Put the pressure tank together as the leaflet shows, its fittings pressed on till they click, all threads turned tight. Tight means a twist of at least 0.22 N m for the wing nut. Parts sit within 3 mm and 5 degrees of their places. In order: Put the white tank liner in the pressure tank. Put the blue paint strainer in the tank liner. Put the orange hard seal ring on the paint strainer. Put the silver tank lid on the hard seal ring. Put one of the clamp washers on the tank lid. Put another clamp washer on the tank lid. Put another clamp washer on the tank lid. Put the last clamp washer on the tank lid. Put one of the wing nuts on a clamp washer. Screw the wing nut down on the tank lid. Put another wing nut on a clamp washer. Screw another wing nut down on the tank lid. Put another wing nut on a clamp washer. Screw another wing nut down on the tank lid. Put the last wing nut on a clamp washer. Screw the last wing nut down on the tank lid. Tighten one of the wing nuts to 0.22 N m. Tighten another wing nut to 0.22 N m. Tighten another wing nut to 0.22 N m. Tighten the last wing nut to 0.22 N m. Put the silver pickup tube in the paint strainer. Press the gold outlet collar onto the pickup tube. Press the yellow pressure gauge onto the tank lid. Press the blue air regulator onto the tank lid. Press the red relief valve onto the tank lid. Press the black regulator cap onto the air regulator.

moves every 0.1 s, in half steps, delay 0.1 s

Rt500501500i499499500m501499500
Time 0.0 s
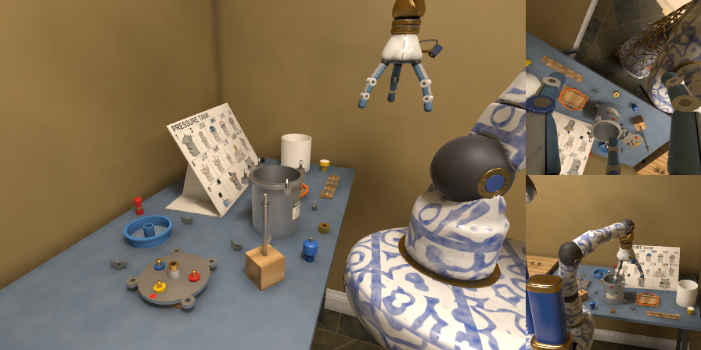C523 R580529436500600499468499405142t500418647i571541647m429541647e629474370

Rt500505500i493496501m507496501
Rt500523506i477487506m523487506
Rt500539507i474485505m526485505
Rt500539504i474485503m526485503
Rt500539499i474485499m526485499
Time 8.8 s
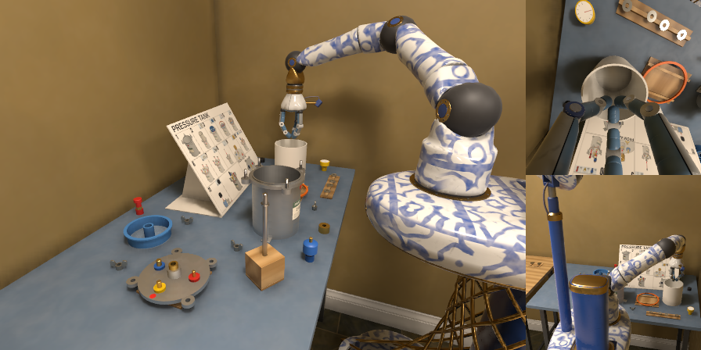C523 R529572523500600500451500413005t500489647i509505647m491505647e595490479

R492562494
R493582497
R498582499
R500562500
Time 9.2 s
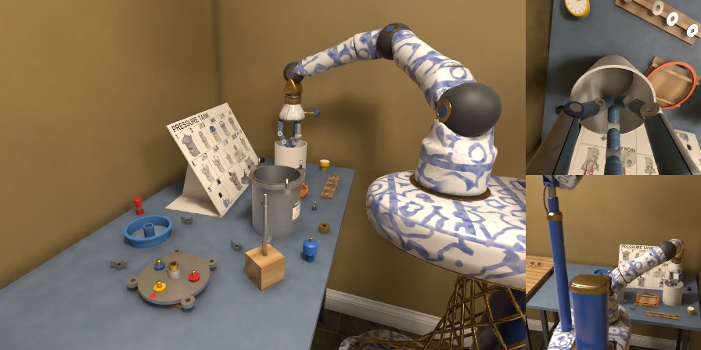C523 R528586522500600499451500413005t500489647i509505647m491505647e593497482

R500538500
R499516497
hold
R500500500
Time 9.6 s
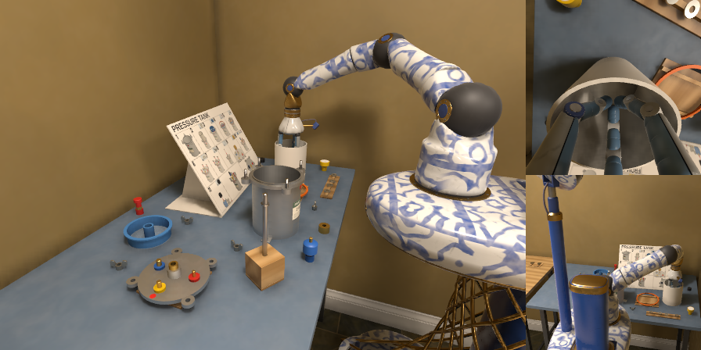C523 R528593522500600499451500413005t500489647i509505647m491505647e593500483

hold
Rt500498500i502501500m498501500
Rt500492500i507504500m493504500
Rt500493500
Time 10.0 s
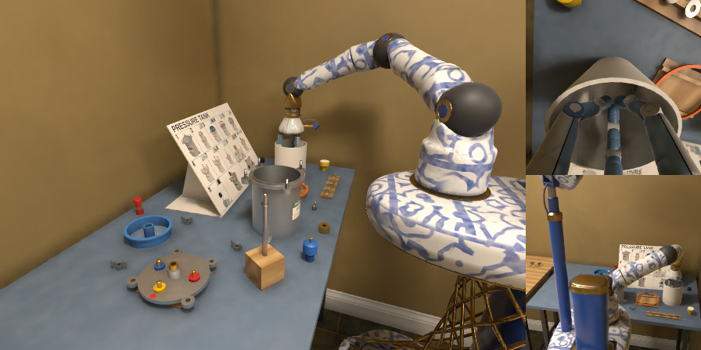C523 R528593522500600500451500413009t500487647i510506647m490506647e593500483

hold
hold
Rt500499500i502501500m498501500
R501494498m497501500
R499466493t500498500
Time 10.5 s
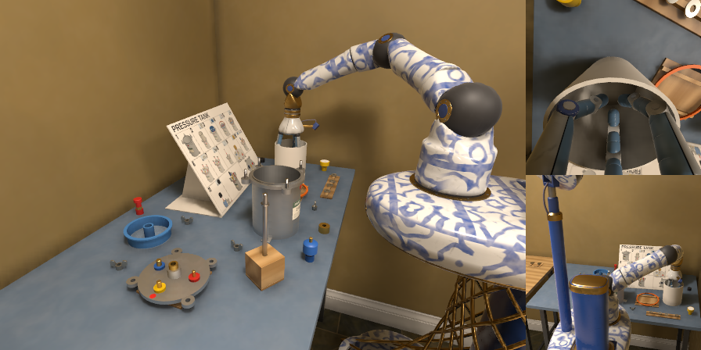C523 R528593522500600500451500413017t500483647i514508646m486508646e593500483

R497436481i503502501m496502501e504454482
R490418448i504502501e507430470
R483418414t500497500m495503501e510424463
R480420395501500498500i505502501m495503501
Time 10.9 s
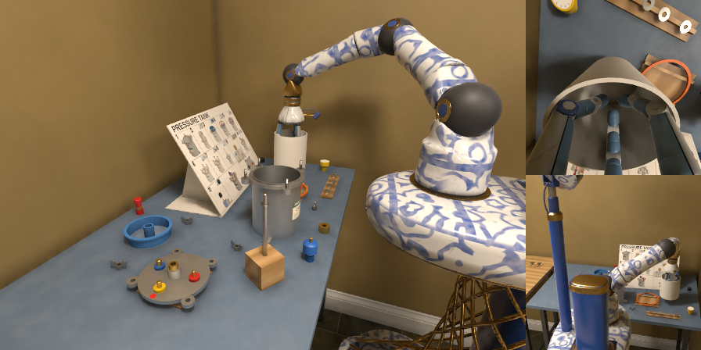C523 R526578511500600500451500413016t500483646i514508646m486508646e594487477

R478424390
R478426386t500496501m494504502
R478426386t500495501i506503501
R478424386m493505502
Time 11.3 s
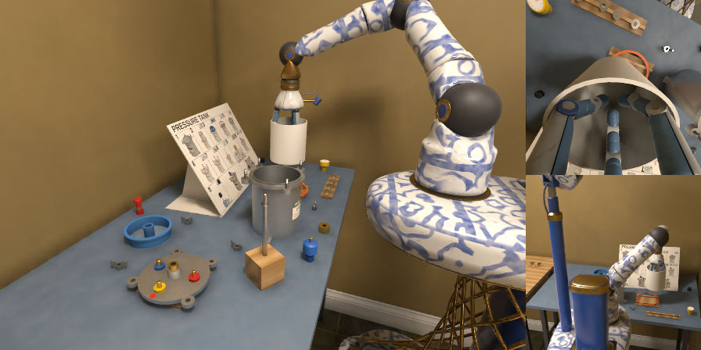C523 R521562488500600501451501413017t500483646i514508646m486508646e595472466

R478426386t500494502e493444442
R477430383i507504502m493505502e492448440
R476434380498498499500e488456442
R476450376t500495501i508504502m492505502e484464447
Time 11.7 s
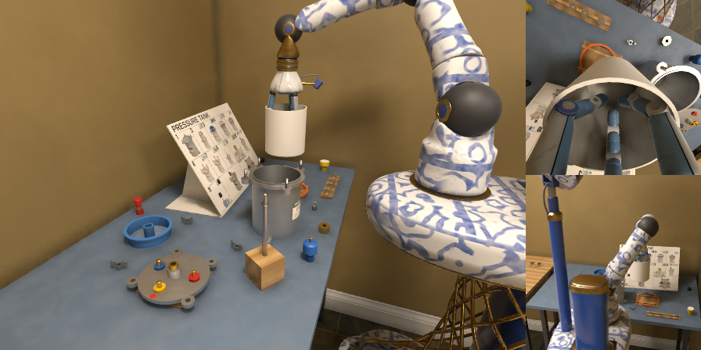C523 R517549466500600501451501413018t500482647i514508646m485508647e594463456

R476466371i508504502e478472451
R476486376e472480459
R478500386i508505501m492505501e468488468
R483506414e474494480
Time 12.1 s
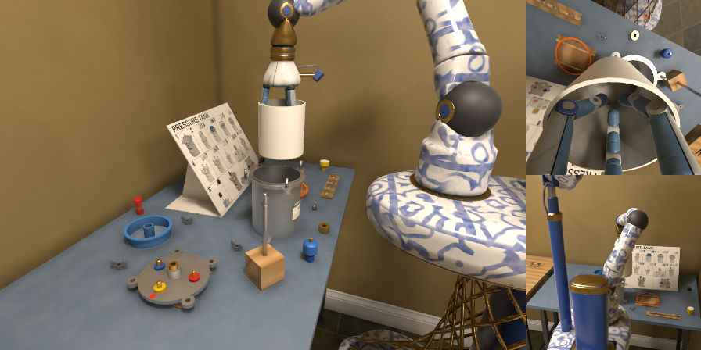C523 R512543440500600501451501413019t500482647i515509647m485508647e590456445

R490506448e481500489
R495504476i509505502m491506502
hold
Ri510505502m490506501
